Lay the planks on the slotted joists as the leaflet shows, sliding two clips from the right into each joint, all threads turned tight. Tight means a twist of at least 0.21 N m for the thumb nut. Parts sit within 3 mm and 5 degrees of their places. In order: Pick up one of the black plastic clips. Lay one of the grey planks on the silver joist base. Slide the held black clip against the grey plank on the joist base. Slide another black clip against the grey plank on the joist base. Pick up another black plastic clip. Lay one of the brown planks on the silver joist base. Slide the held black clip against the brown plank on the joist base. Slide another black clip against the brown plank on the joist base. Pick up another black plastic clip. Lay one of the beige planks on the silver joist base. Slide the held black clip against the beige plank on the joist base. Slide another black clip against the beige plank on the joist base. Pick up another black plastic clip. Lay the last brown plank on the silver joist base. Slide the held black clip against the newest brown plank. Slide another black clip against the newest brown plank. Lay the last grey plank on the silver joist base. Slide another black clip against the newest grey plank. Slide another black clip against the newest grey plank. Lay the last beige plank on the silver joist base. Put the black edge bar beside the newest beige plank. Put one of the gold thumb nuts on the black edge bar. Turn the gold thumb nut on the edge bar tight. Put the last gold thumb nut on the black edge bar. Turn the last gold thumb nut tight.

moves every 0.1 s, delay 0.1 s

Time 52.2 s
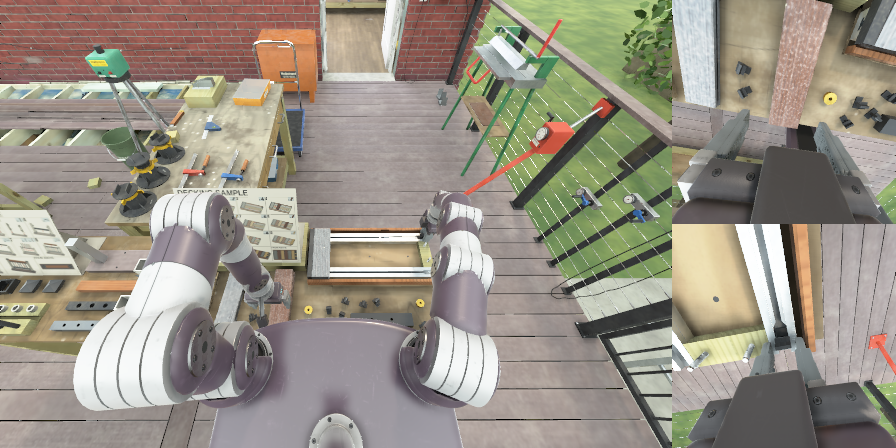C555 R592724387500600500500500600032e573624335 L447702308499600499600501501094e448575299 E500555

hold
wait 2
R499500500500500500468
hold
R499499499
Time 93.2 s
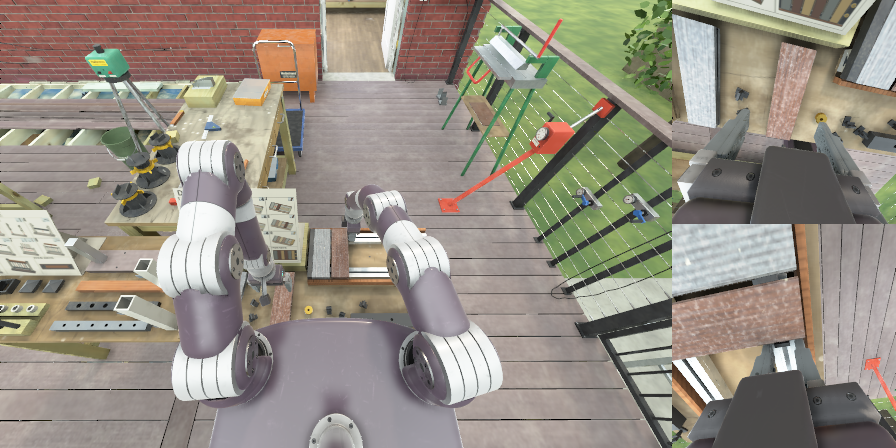C555 R515721386500600500501500600046e527613337 L443702321501600500600499501094e439575327 E500555

R494479476500506500500 L446499489
R490491461499509500500 L446499488
R488498451499511500500 L446499487
R488500446499513500500 L447499488
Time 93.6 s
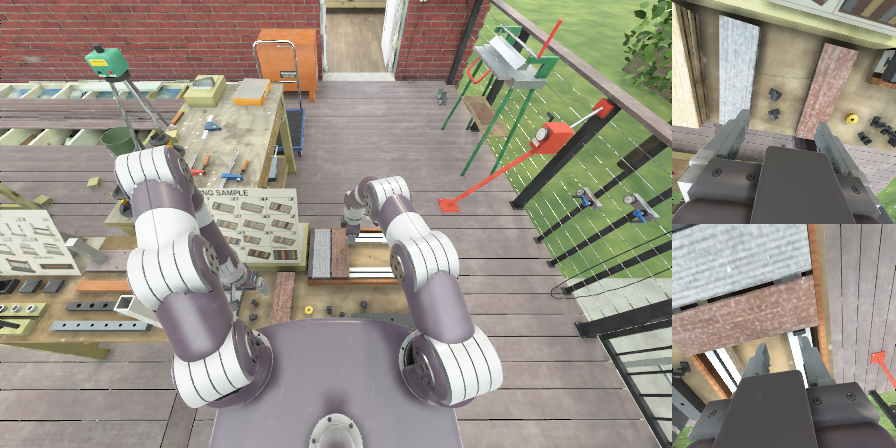C555 R513714375500600500510500599046e524600334 L422702317502600500600498501094e417575318 E500555

R487500444500513500500 L447499489500499502500
R487500444500513500500e481481487 L447499489e480501485
R487500445499513500500 L447499489
R487500445499513501500 L447498489
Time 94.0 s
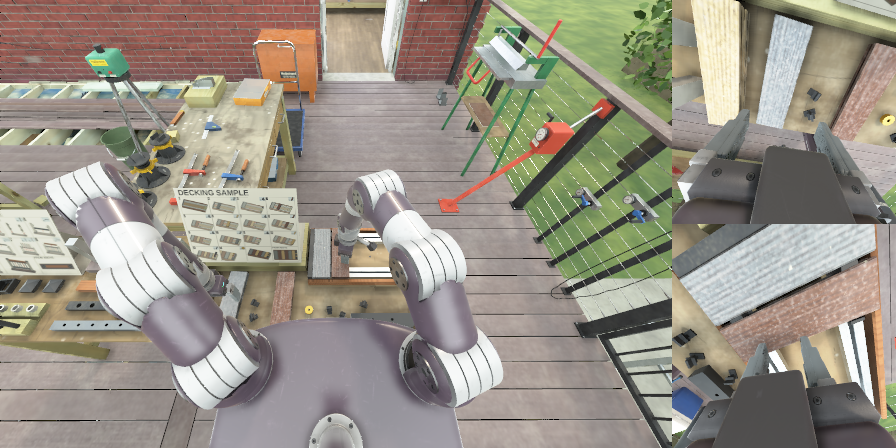C555 R507714353500600501528499596046e516591328 L400702313500600499600500502094e403575307 E500555

R486501445499513501500 L448499487
R486501444499513500500 L451500487
R487501444499513500500 L459500489
R487500445500513500500e469496479 L469499492e492504492
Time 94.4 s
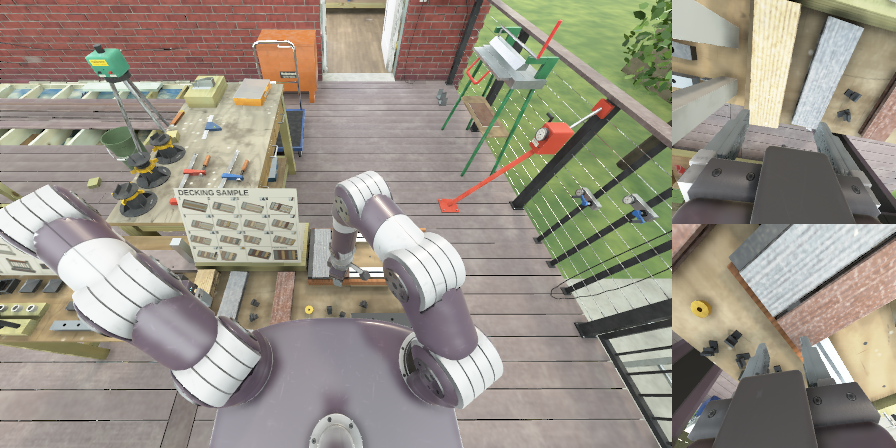C555 R502715331500600500546500589046e507588319 L379702309501600501600499502094e393577298 E500555

R487500445500514500500e466498476 L484499496
R486501446499513501500 L494499498
R487502447499512501500 L500499499
R489504452499511501500
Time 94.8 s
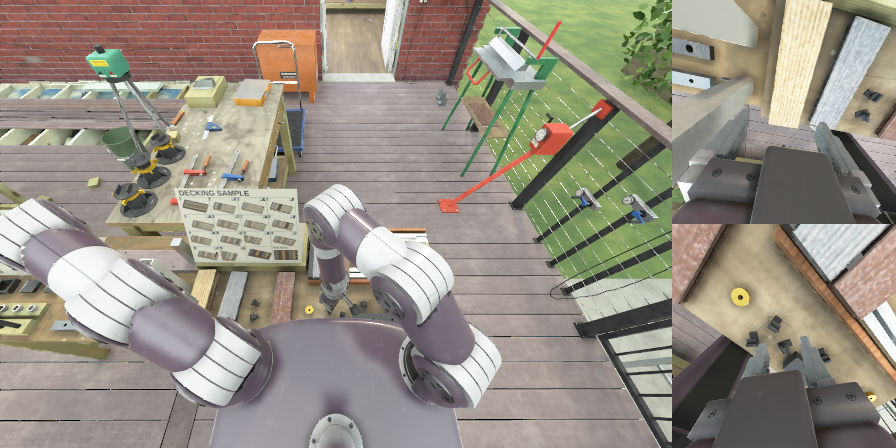C555 R496716309500600501562499579046e494589308 L372703308500600500600500502094e391579296 E500555

R493510466499508501500
R496515482499504501500
R499512493
R500505498
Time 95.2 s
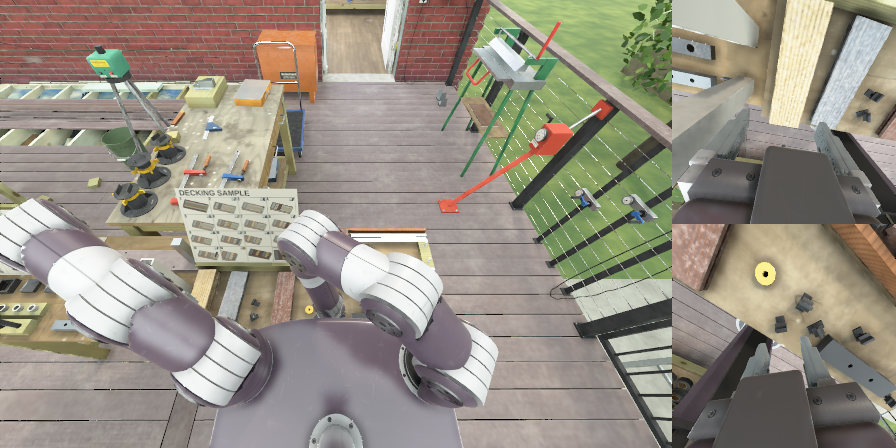C555 R494720298500600500569499572046e487594302 L372703308500600500600500502094e392578297 E500555

hold
hold
hold
hold
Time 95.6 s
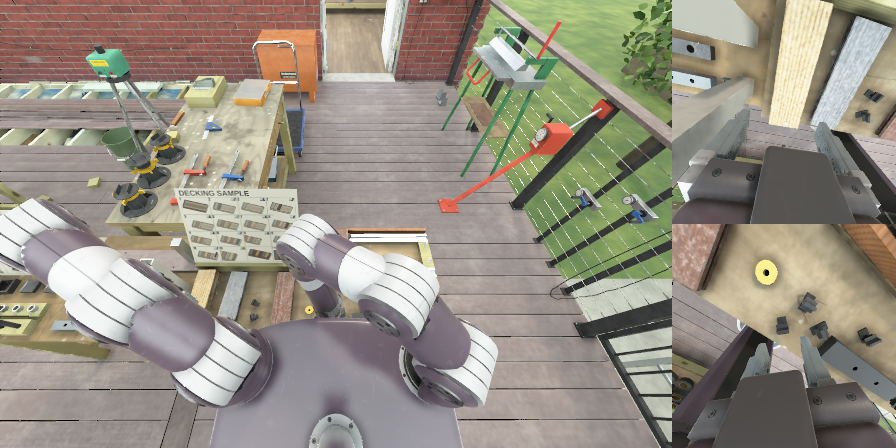C555 R493721297500600500569500572046e487594301 L372703308500600500600500502094e391578297 E500555

hold
R501500500 L503499499
L504498500
hold
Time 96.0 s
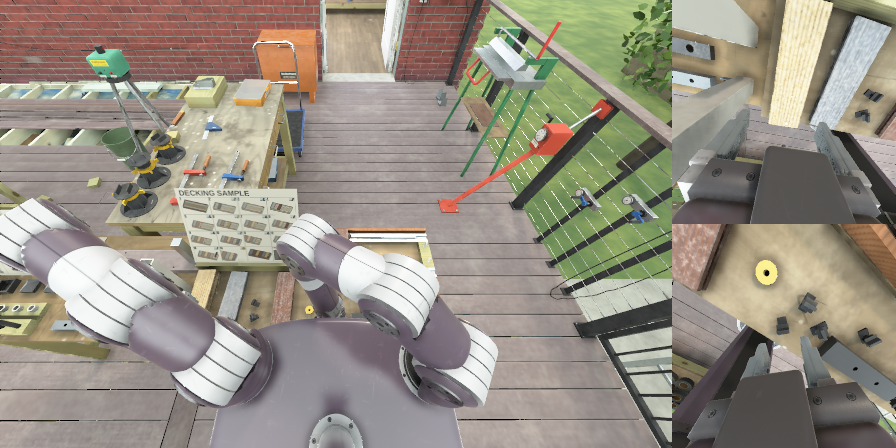C555 R493721297500600500569500573046e487594302 L373703308500600500600500502094e392578297 E500555

hold
hold
R500507500500501500484
R500514500500502500500 L501499499
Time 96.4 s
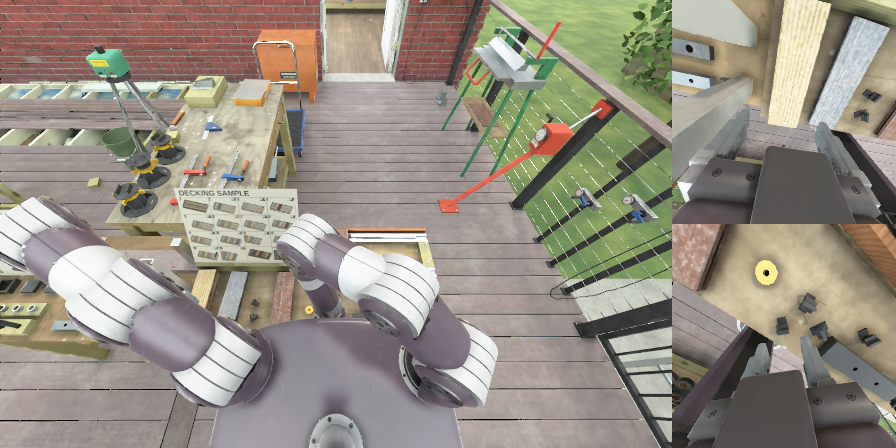C555 R493722298500600500569500572044e487595302 L373702308500600500600500502094e392578297 E500555

R501518500
R501517500500501500500
R501516499
R501513499
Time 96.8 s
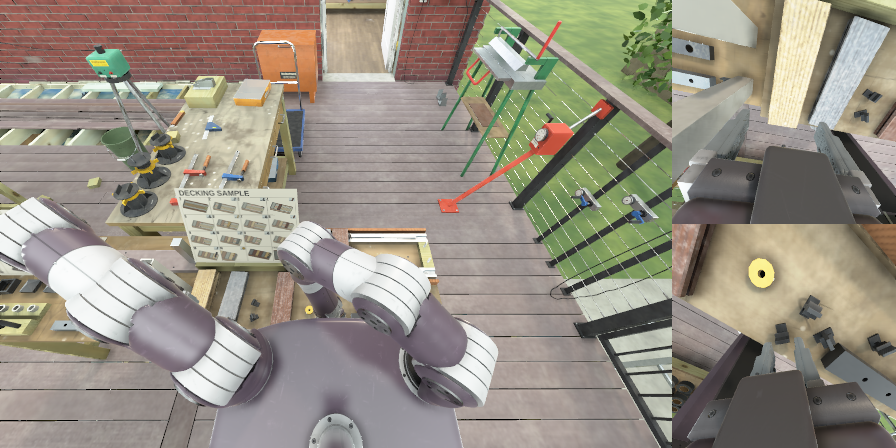C555 R493729298500600500570500571030e486603303 L373703308500600500600500502094e392578297 E500555

R501508499
hold
hold
R501499499500500500470
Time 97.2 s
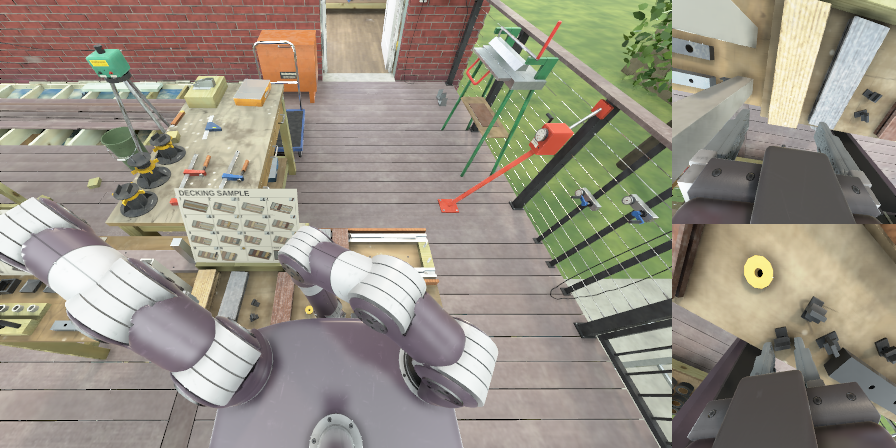C555 R493731298500600500570500571030e486605303 L373703308500600500600500502094e392578297 E500555

hold
hold
hold
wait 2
R501488499
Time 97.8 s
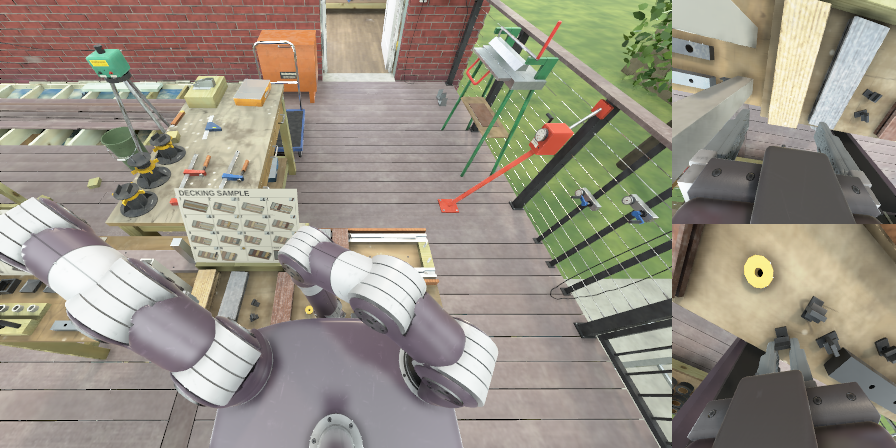C555 R493731298500600500570500571019e486605303 L373703308500600500600500502094e392578297 E500555

R502475500
R506463502500499500500
R512458504500498500500
R526466511500495500500
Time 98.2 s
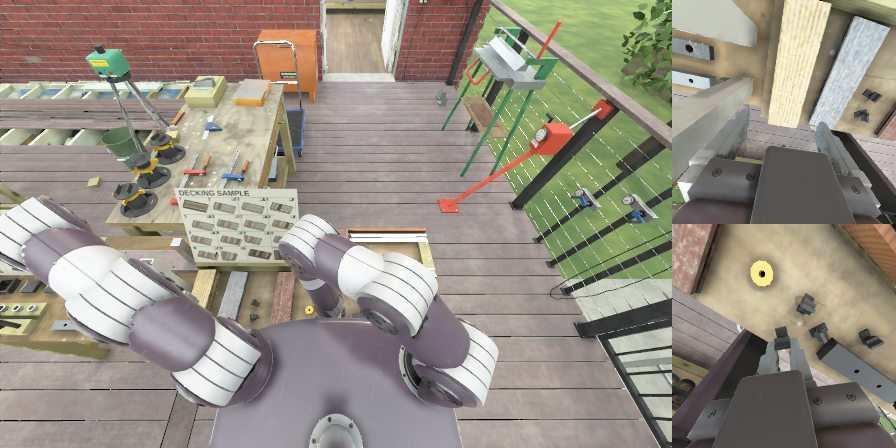C555 R495718299500600500569500572019e490591303 L373703308500600500600500502094e392578297 E500555

R540480517500492500500
R549492522501490499500
R552498524501489499500
R553500524501489499500
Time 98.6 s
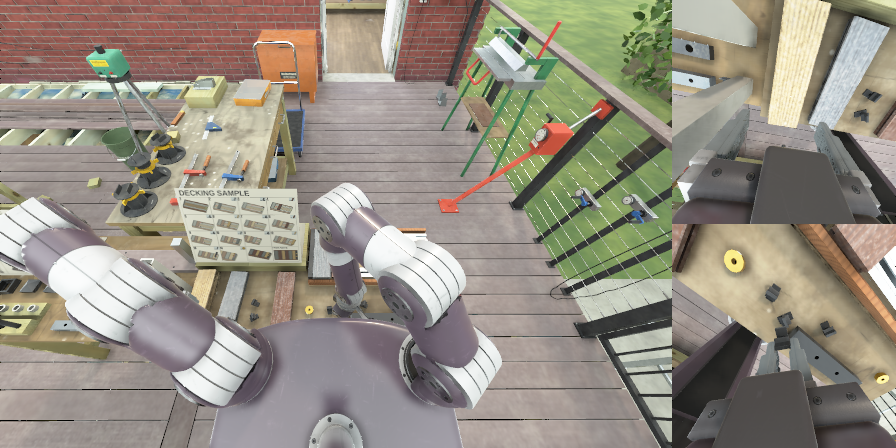C555 R513713307499600499559501580019e507587316 L373702308500600500600500502094e392578297 E500555

R553500524501489499500
R553499523501489498500
R553499523501489498500
R553500523501489498500
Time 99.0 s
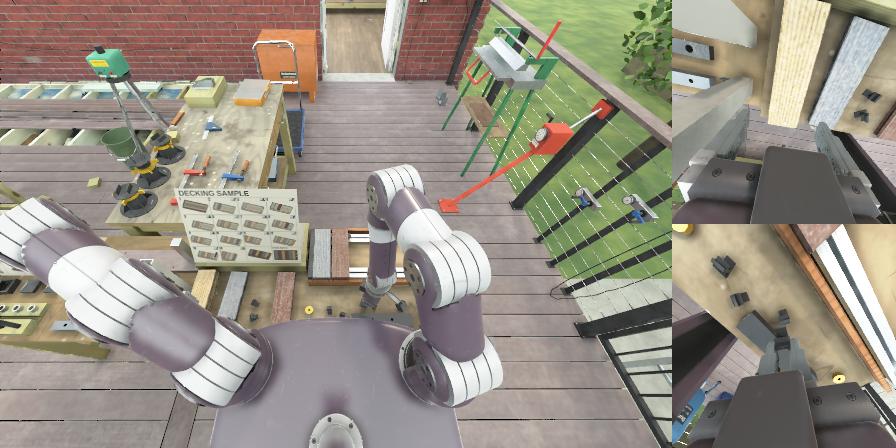C555 R533713317499600500546501589019e532587327 L373703308500600500600500502094e391578297 E500555

R553500523501489499500
R553500523500489499500
R553499524500489499500
R553499523500489498500
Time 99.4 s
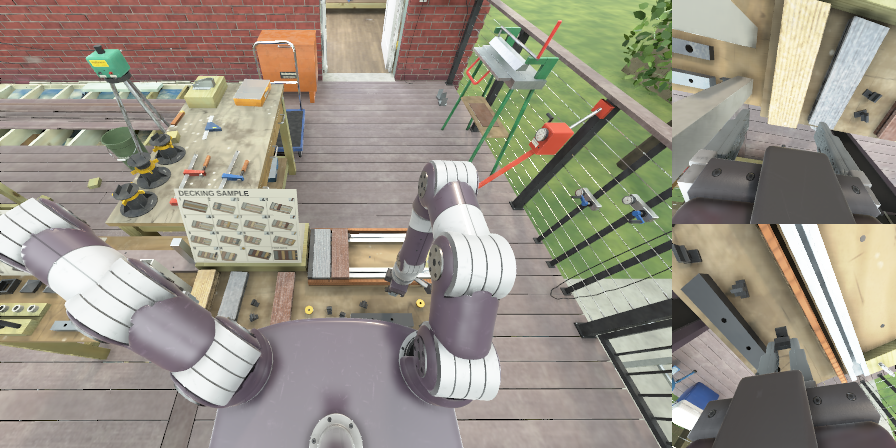C555 R554713326499600500532501595019e555586329 L373703308500600500600500502094e391578296 E500555

R552499523501489499500
R552500523500489499500
R552500523500489499500
R553499524500489499500
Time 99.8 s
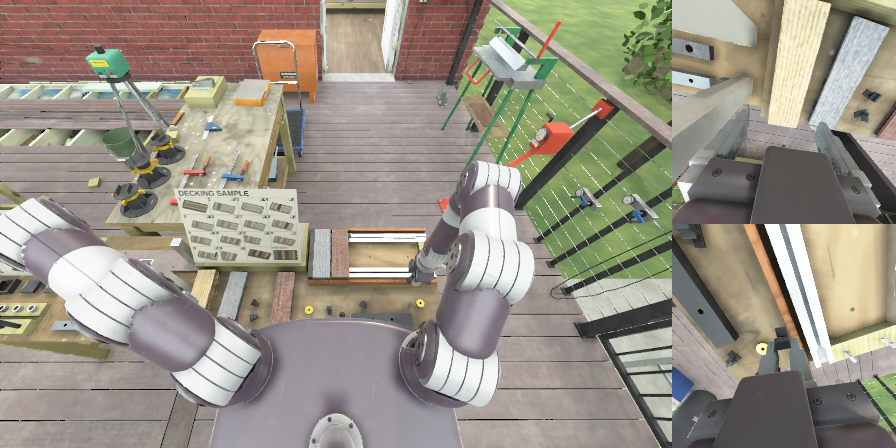C555 R574713336500600499516501599019e571587327 L373702308500600500600500502094e391578297 E500555

R553498525501489500500
R549500522501490500500
R541503517500492499500
R527511511500495499500
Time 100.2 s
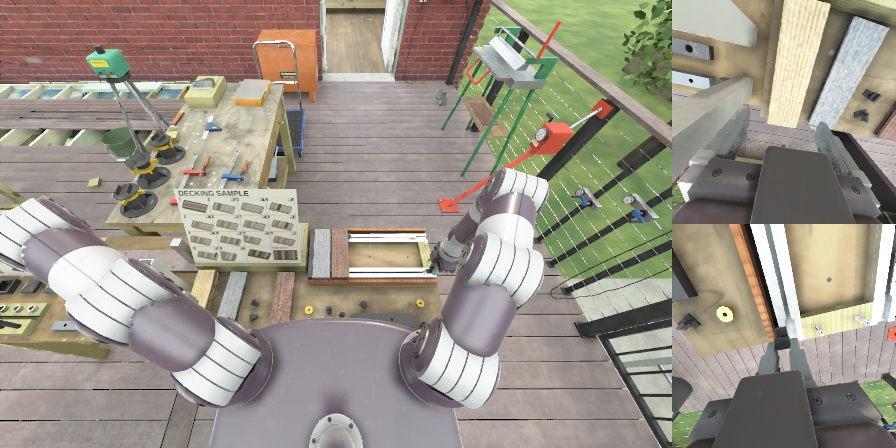C555 R593714345499600500503500600019e582590325 L373702308500600500600500502094e391578296 E500555

R513518505
R504518501501499499500
R501513499
hold
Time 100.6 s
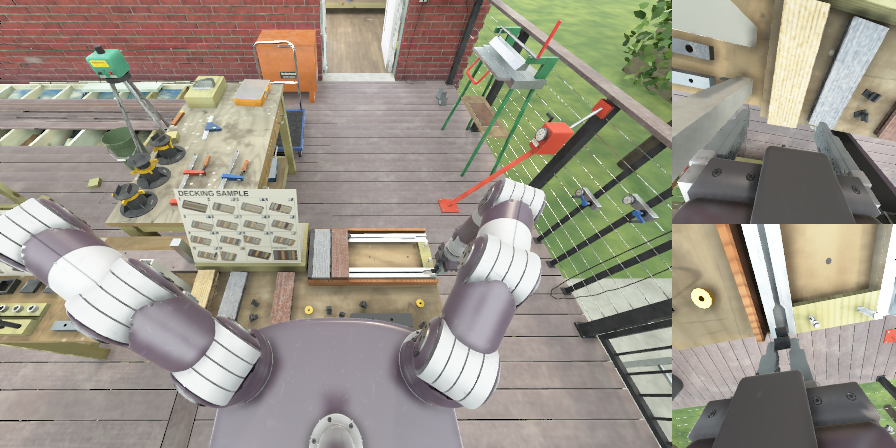C555 R597720346500600500500500600019e584596326 L373702308500600500600500502094e391578296 E500555

R500501499
hold
R500500499
hold
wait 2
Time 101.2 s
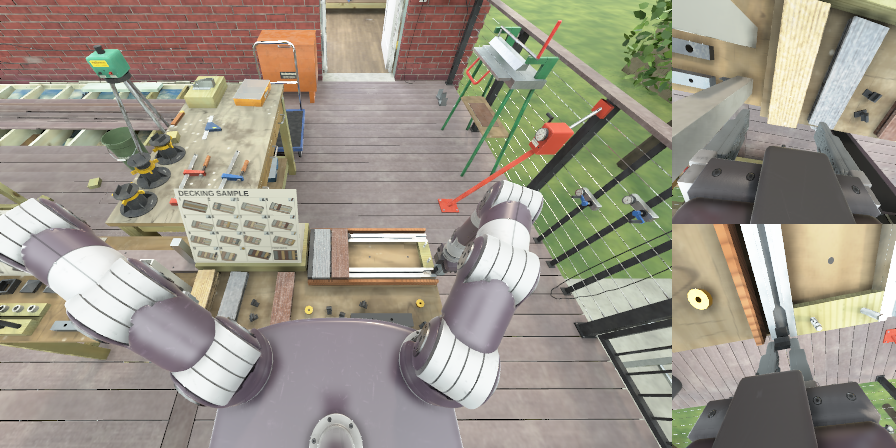C555 R597721346501600500500500600019e584598326 L373702308500600500600500502094e391578296 E500555

R499502499
R497504499
R496506499
R496505499
R495504500
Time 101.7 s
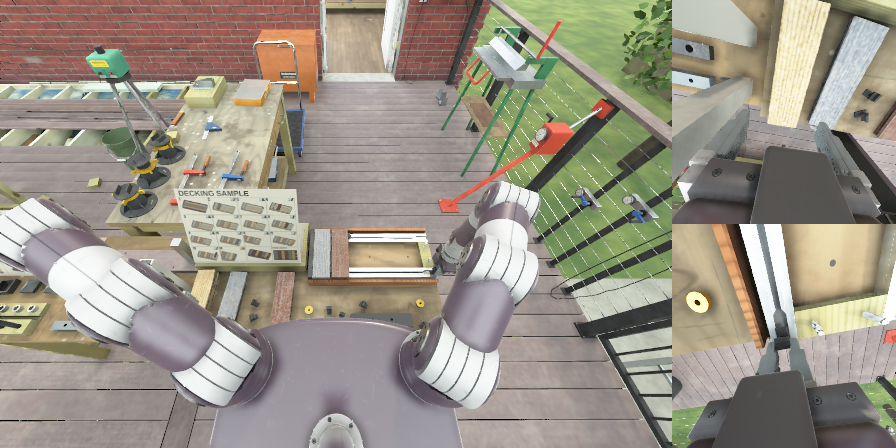C555 R596723347500600500500500600019e584599327 L373702308500600500600500502094e391578297 E500555

R494504501
R494506501
R496506501500500500500
R497504499
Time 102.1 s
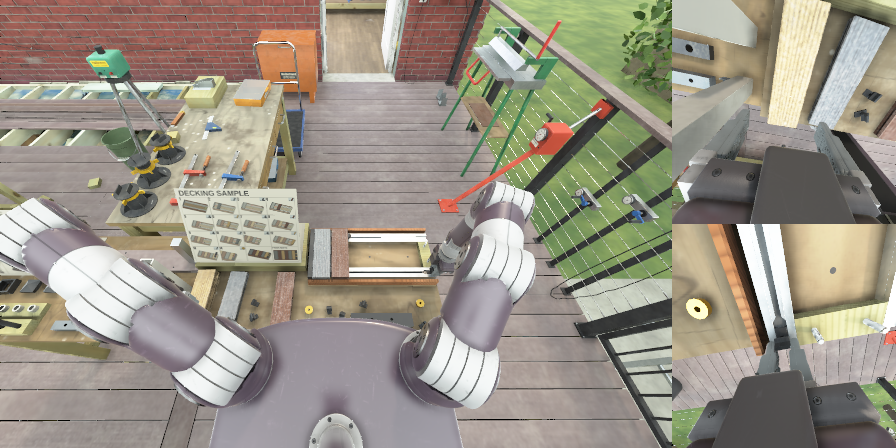C555 R593724347500600500500500600019e582601328 L373702308500600500600500502094e391578297 E500555

R498503499
R499504499
hold
hold
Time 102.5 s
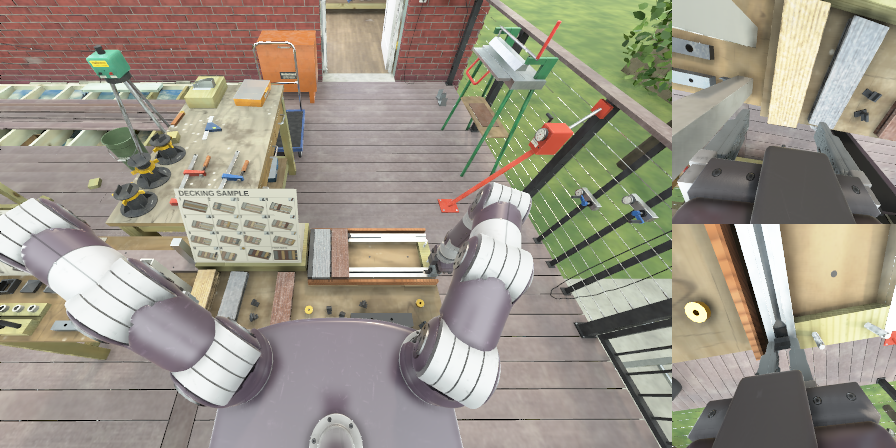C555 R593725348500600500500500600019e582601328 L373703308500600500600500502094e391578297 E500555

R491502499
R481501499
R471499499
R464498499
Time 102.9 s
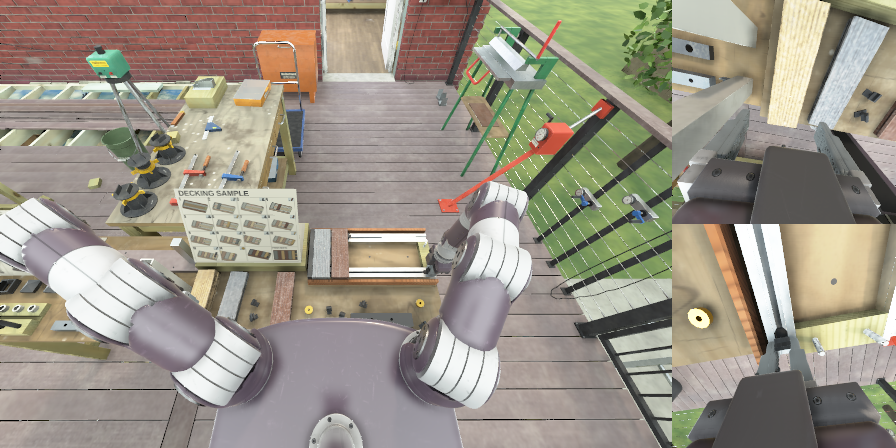C555 R588725347501600500500500600019e577600330 L372702308500600500600500502094e391578297 E500555

R458498499
R455499499
R454499499500500501500
R453499500
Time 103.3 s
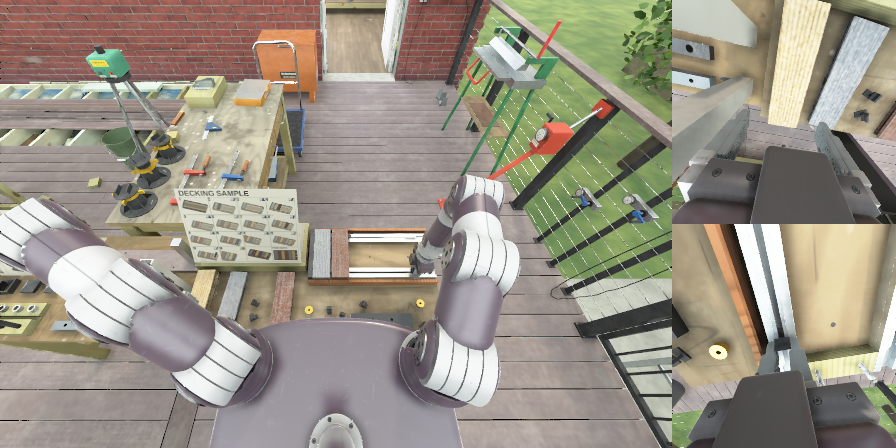C555 R571725347501600500500500600019e565599333 L373702308500600500600500502094e391578296 E500555

R453499500
R453499500
R453499500
R454499500
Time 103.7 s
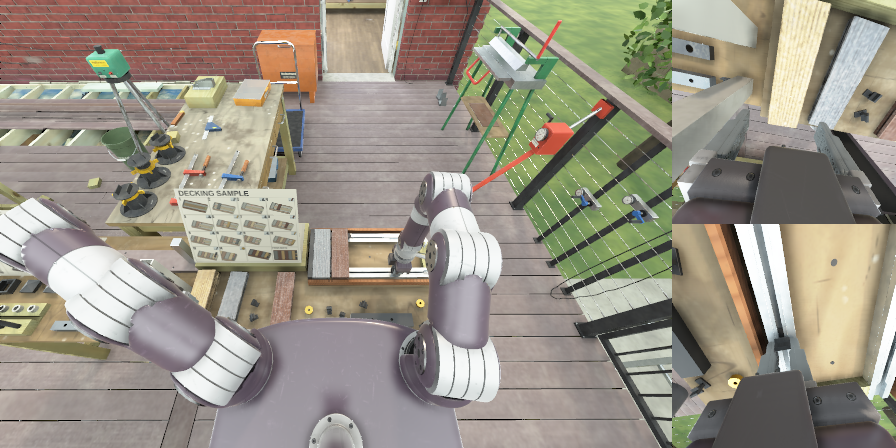C555 R552725347500600500500500600019e549598335 L373702308500600500600500502094e391578297 E500555

R454499500
R453499500
R453499500501500501500
R454499500
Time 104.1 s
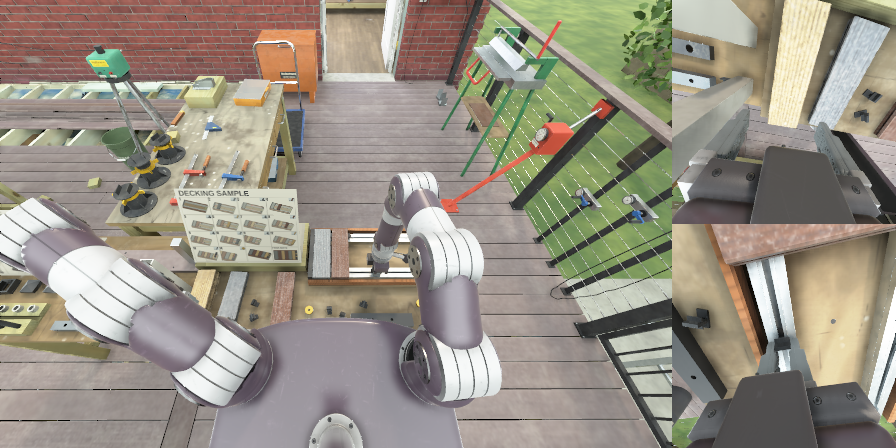C555 R533725347501600499500501600019e532599334 L373703308500600500600500502094e391578297 E500555

R460499500
R467499500
R476499500
R484499500500500501510
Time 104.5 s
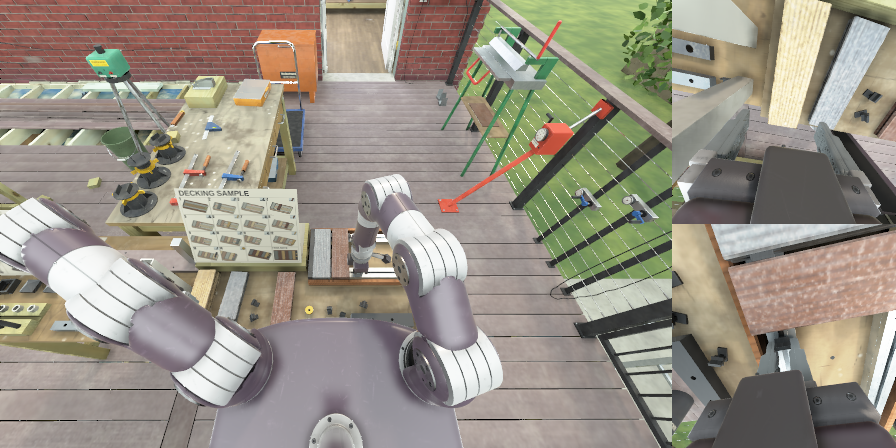C555 R518725347501600500500500600019e522599332 L373703308500600500600500502094e392578297 E500555

R492499500500500501509
hold
hold
hold
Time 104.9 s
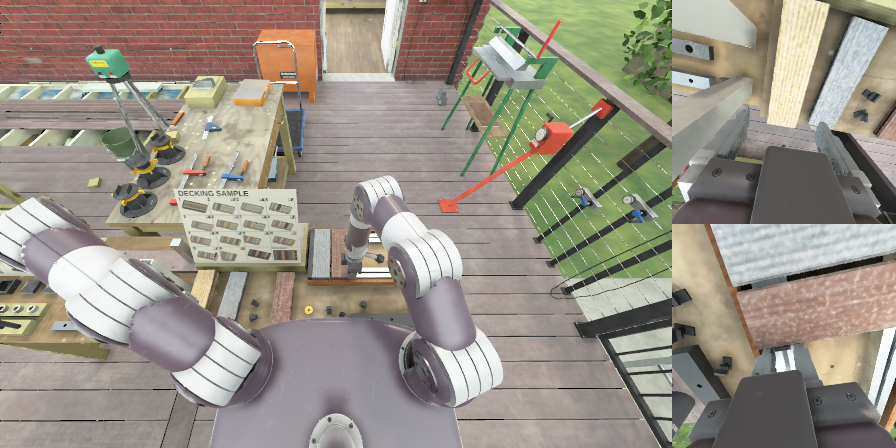C555 R514725347500600500500500600028e519599331 L373702308500600500600500502094e391578296 E500555

hold
hold
R501493500
R502486499500500500518
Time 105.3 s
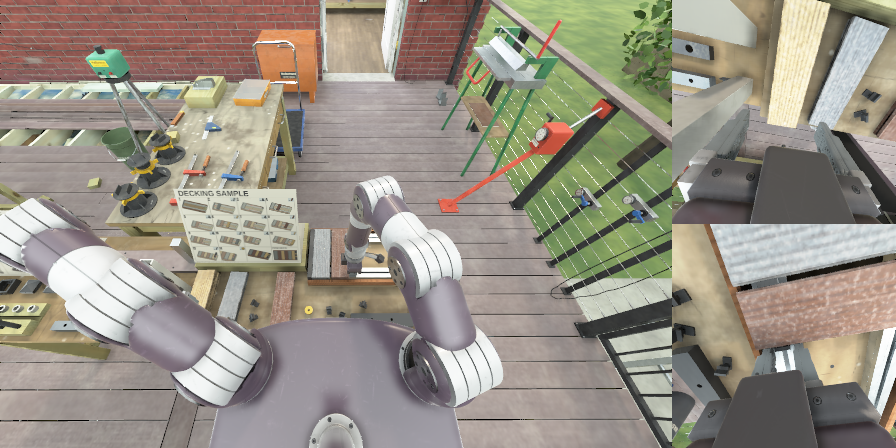C555 R514724347500600500500500600028e520599331 L373702308500600500600500502094e391578296 E500555

R499477498
R493474495500501500500
R477480492501502501500
R463491486500504501500
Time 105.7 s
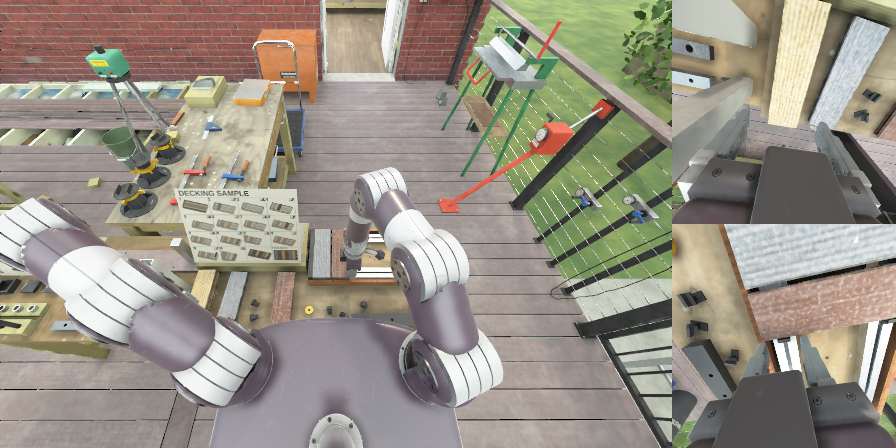C555 R511715346500600501502499600046e518590328 L373702308500600500600500502094e391578296 E500555

R452498483499505501500
R448500482499505500500
R447501481500505500500
R447501481500505501500
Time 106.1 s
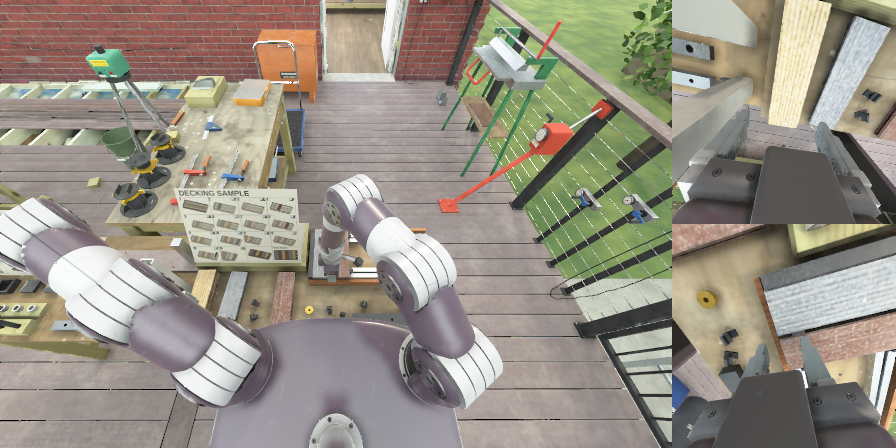C555 R490715339501600500509500600046e503591320 L373703308500600500600500502094e392578296 E500555

R447500481500505501500
R447500481500505501500
R446500481500506501500
R446500482499506501500
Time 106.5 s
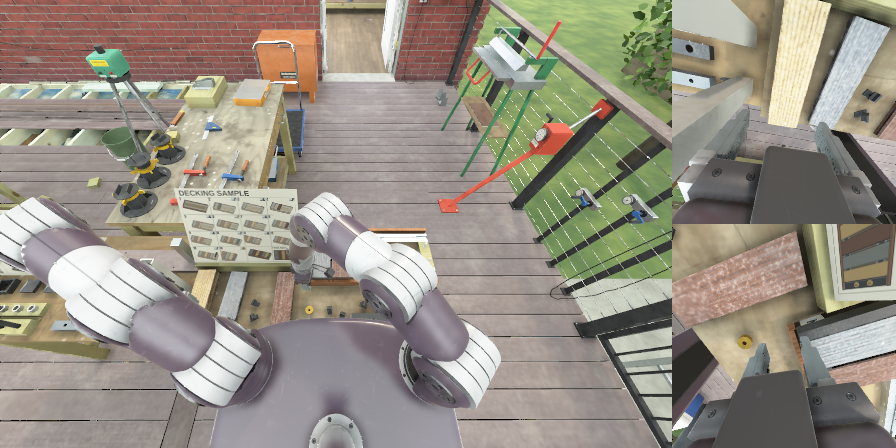C555 R468715332501600501516499599046e490595311 L373703308500600500600500502094e392578297 E500555

R447500482499505501500
R447500481500505501500
R447500481500505501500
R447500482500505502500
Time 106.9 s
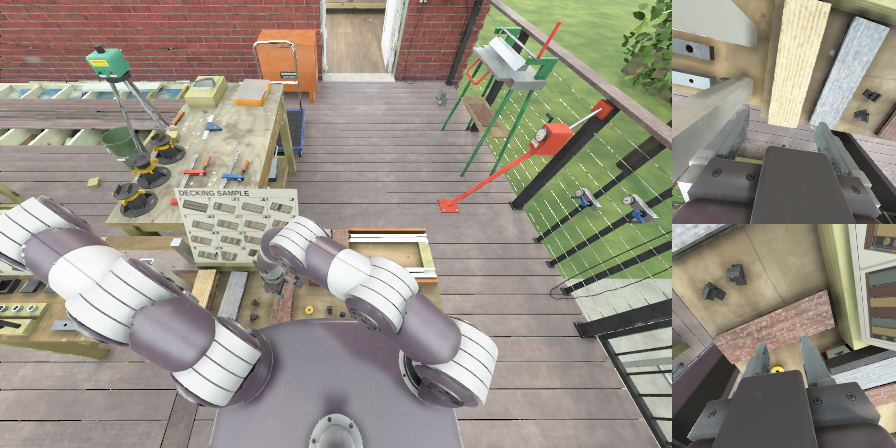C555 R446716325501600500524500597046e481602302 L373703308500600500600500502094e392578297 E500555

R450501483500505502500
R455504484500505501500
R469510489
R484515494500502501500
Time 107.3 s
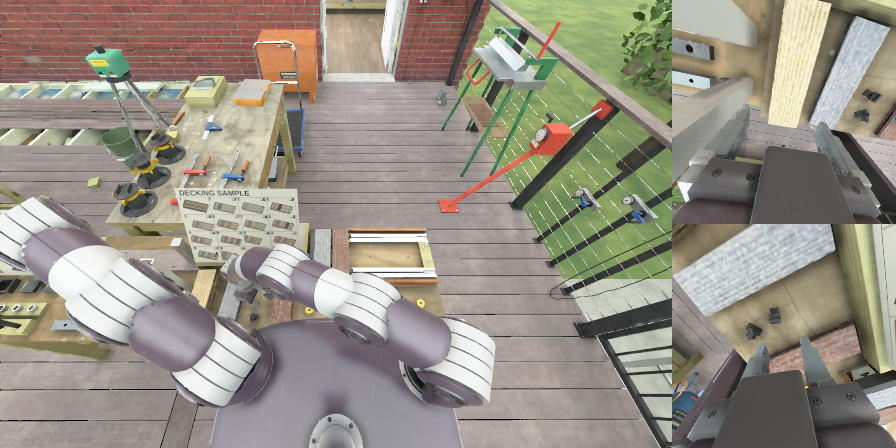C555 R428718319501600500530500595046e475614296 L374703308500600500600500502094e392578297 E500555

R495512498
L502499499
hold
hold
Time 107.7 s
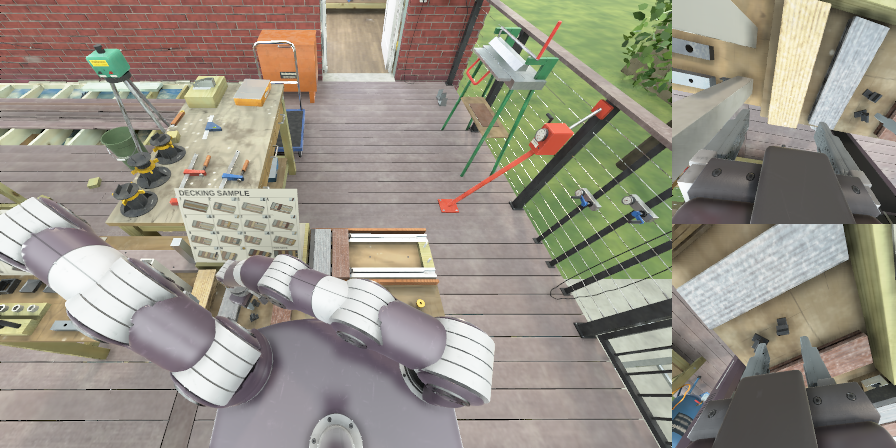C555 R426721318500600500531500595046e475619295 L374703308500600500600500502094e392578297 E500555

hold
L501498499
Re498500501 Le500501499
Re498500501 Le501502498
R501499499e499502500 L501499499e502503498
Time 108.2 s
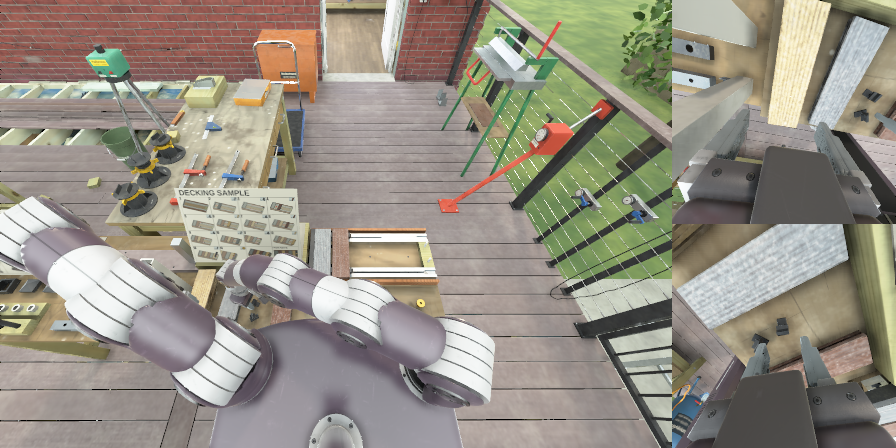C555 R426720318500600500531500595046e474617296 L374701308500600500600500502094e393577297 E500555

Re500503500 L501499499e502503498
R501499499e500503500 Le501503498
Re500502500 Le501503499
Re500504500 Le501502499
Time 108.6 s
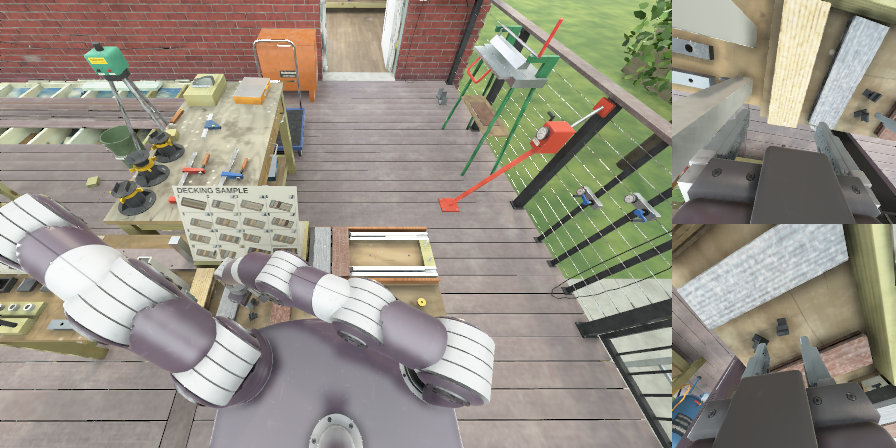C555 R426717319500600500531500595046e474614296 L374699308500600500600500502094e394575296 E500555

hold
Re500503499 Le499502499
hold
R502503499500500500484 L500502503
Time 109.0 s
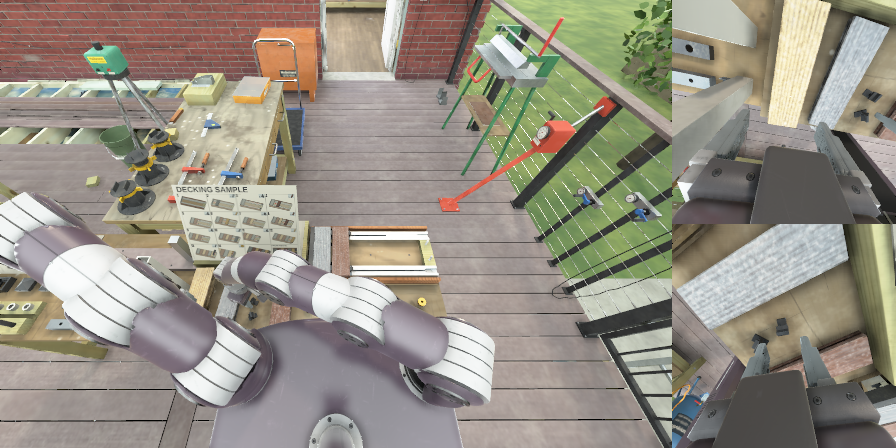C555 R426717318500600500531500595046e475614295 L374698308500600500600500502094e394574296 E500555

R501509499500501500500 L499509511
R502515499 L499514518500501500500
R502518499 L498516522
R501518499500501500500 L498513518500501500500
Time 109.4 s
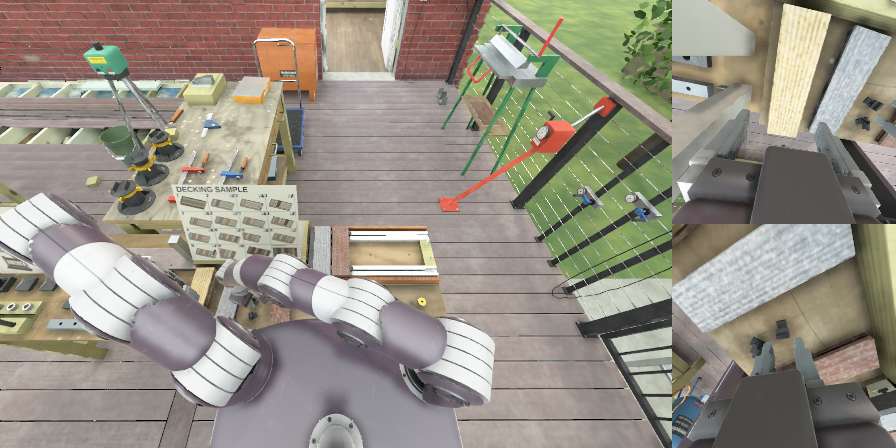C555 R426722318500600500532500595030e475620295 L373703314500600500600500501094e393580301 E500555

R501516499 L500507509
R501511498
R502505498
L501498498
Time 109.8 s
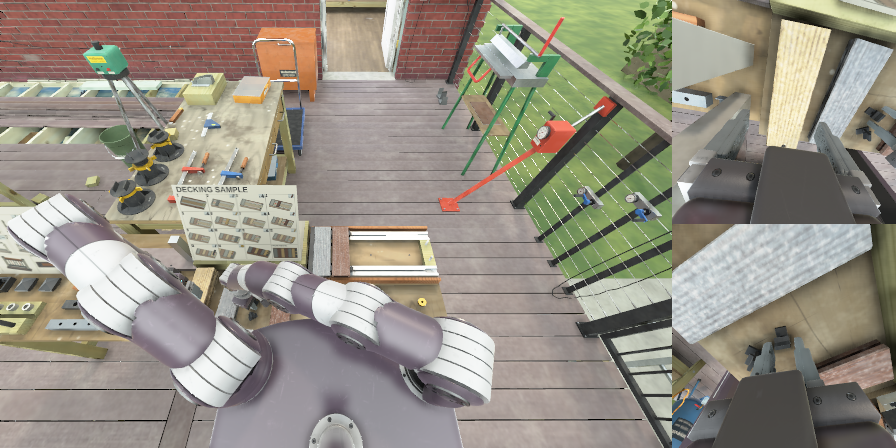C555 R426727318500600500532500595030e475626295 L372705317500600500600500501094e393582302 E500555

hold
R501499500500500500470
hold
hold
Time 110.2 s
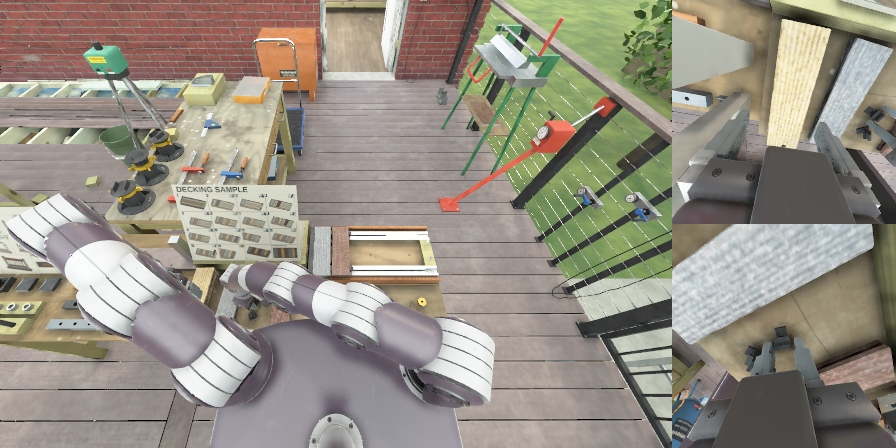C555 R426728318500600500532500595019e475626295 L372705317500600500600500501094e393582302 E500555

hold
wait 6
R502486498 L501491498
R502473499 L502484496
R505460501 L505480488500499500500
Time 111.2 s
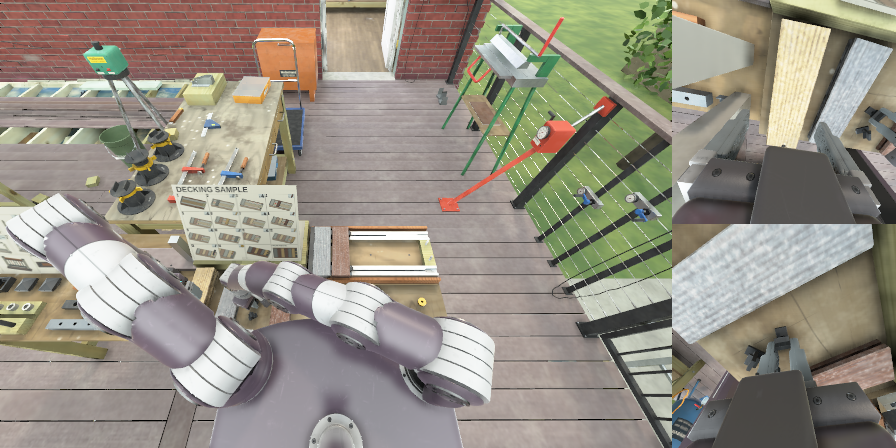C555 R427724318500600500532500595019e475620295 L372703316500600500600500501094e394579301 E500555

R513457503500499500500 L507483481
R526464509500498500500 L508488479500499500500
R540478514500498499500 L507495481500498500500
R549490519499498499500 L504498489
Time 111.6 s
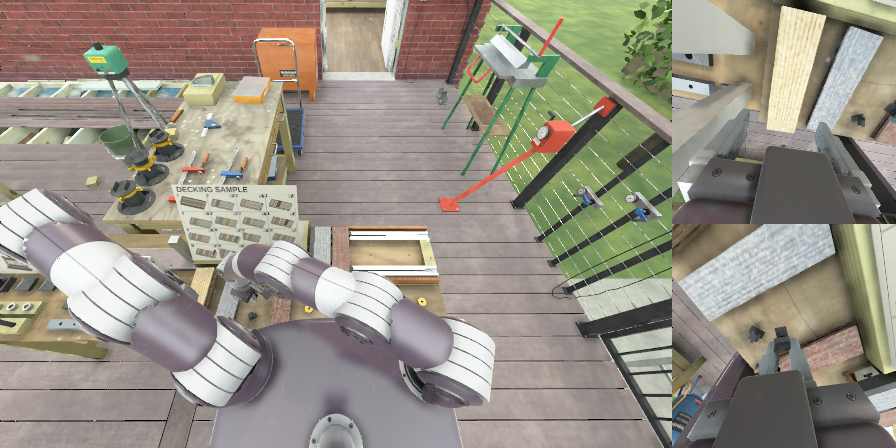C555 R434710321499600500531500595019e478601299 L375698310500600500600500502094e395574297 E500555

R552497521500497499500
R554499521500497499500 L501499499
R554500520500497499500
R554499520500497499500
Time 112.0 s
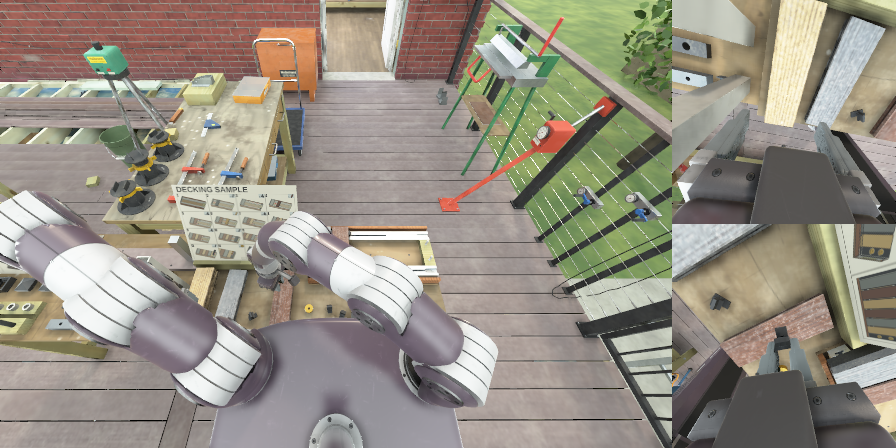C555 R454708329500600499527501596019e487593307 L375698308501600500600499503094e395574296 E500555

R555499520501497499500
R554499521501497500500
R554500521500497500500
R554500521500497499500
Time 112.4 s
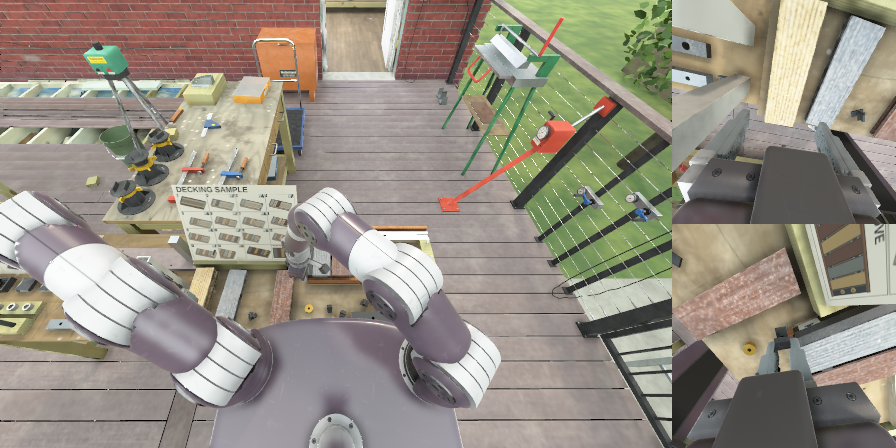C555 R473708337500600500523501597019e496589313 L375698308501600500600499503094e394574296 E500555

R554499521501497499500
R555499521501497499500
R555499520
R555500520500498499500
